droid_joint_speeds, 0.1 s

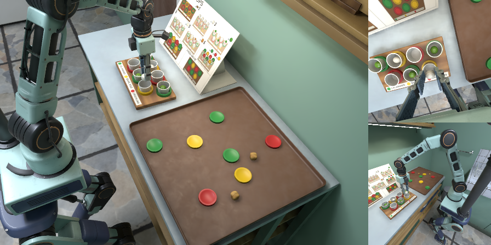R joints -26 22 4 102 -2 56 35, 444 238 117, 1 0 -100, -5 -100 0, 30. Torso joints 289. Base. Camera 135 -652 918, 31 57 -76, 89 -45 4

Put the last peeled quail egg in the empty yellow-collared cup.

[-0.01, 0.13, -0.01, 0.10, -0.01, -0.23, 0.01, 0.81, 0.000, 0.000, 0.000, 0.00]
